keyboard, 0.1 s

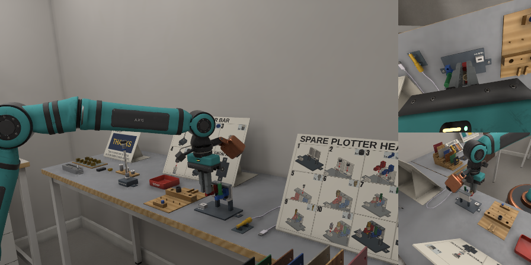R -8 401 1129, 1 100 1, -70 0 71, 11. Camera 491, -1 18 98, 100 8 0

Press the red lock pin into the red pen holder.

> f1 x11
